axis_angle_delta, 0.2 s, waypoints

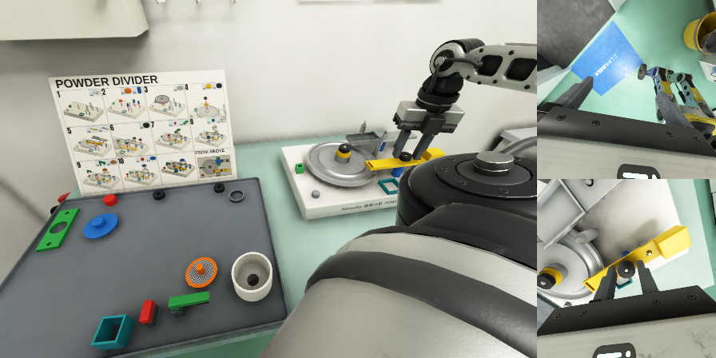R 139 -612 120, 0 0 -100, -84 -55 0, 36. L 215 440 197, 0 0 -100, 0 -100 0, 110. Base. Head -47 42. Camera 97 -61 422, 51 -55 -67, -73 -68 0

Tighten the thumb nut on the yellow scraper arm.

right position: 0.0 0.0 0.0; rotation: 0.04 0.00 1.00 0.1; gripper: 1.7
left position: 0.0 0.0 0.0
base: 0.0 0.0 0.0
